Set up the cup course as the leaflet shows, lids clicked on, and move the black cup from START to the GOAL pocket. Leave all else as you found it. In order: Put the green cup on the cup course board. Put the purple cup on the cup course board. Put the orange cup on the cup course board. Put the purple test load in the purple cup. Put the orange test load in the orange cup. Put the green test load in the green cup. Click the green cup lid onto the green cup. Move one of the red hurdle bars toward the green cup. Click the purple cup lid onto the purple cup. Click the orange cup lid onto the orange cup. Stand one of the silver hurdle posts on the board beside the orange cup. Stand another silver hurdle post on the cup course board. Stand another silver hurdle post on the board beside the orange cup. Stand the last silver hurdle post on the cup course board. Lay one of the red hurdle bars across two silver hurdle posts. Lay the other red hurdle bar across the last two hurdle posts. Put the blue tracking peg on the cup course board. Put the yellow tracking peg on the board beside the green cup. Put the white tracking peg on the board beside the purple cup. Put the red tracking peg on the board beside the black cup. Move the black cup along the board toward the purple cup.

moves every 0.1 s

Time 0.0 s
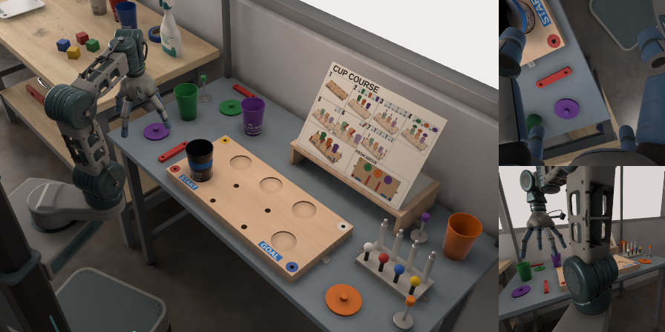C543 R417749580500600500410500544160t500407658i593500658m500593658r407500658e390693516

hold
R500497500
R500491500e500491500
R500483500e500482500
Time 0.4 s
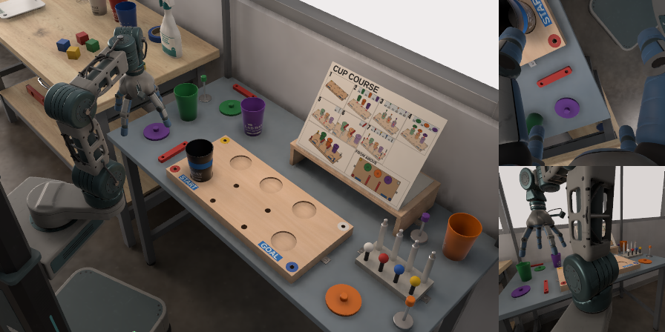C543 R417747580500600500410500544160t500407658i593500658m500593658r407500658e391692515

R500475500e501477500
R500471500e502477498
R500472500e501477499
R500476500e500478500
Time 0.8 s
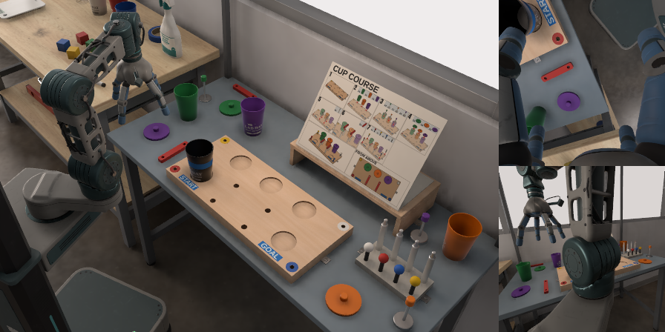C543 R417735580501600500410501544160t500407658i593500658m500593658r407500658e391681515

R500478500e499478501
R500481500e498478502
R500488500e498484502
hold
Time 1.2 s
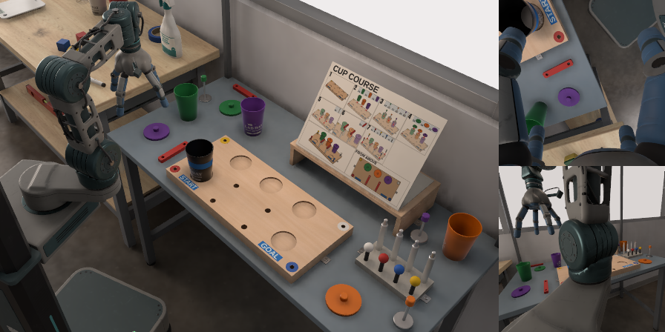C543 R417729580500600500410500544160t500407658i593500658m500593658r407500658e390672516

hold
hold
hold
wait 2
R502500498
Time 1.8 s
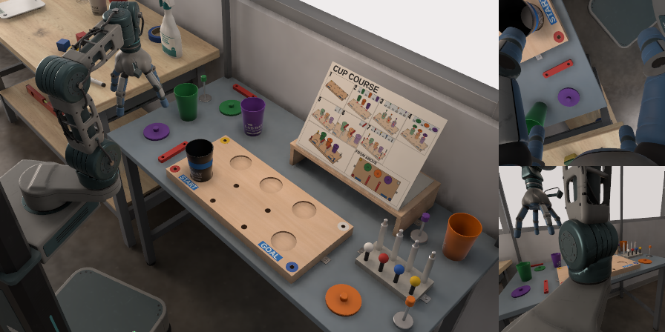C543 R417729580500600500410500544160t500407658i593500658m500593658r407500658e390672516

R507500496500501500500
R512500493499503500500
R517500489499504500500
R520500485499504500500e495500500
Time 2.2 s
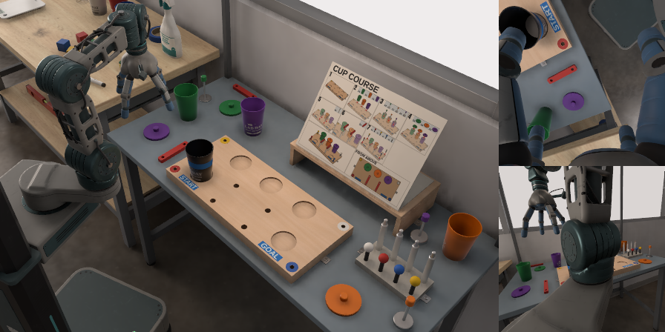C543 R423729576499600499412500548160t500407658i593500658m500593658r407500658e390672515

R524499481499505500500e494501501
R527499478498507500500e495500502
R529498474498509500500e496500503
R531497469499511500500e495500503
